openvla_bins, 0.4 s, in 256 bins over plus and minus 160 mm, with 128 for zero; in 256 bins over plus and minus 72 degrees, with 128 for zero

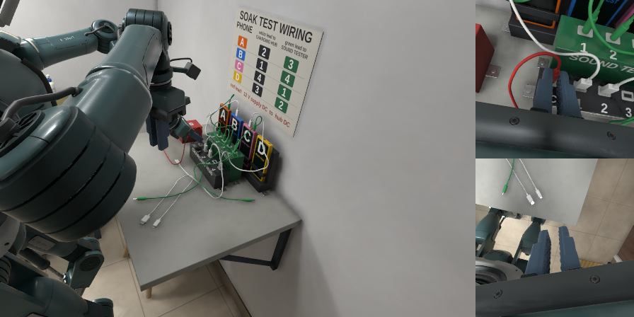R -162 -35 549, -10 80 60, 83 39 -39, 13. L -149 -78 1018, 56 39 73, 51 53 -68, 7. Base. Camera 606, 14 -82 -55

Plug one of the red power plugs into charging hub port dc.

128 128 128 128 128 128 29 127 133 131 128 128 128 0 128 128 128
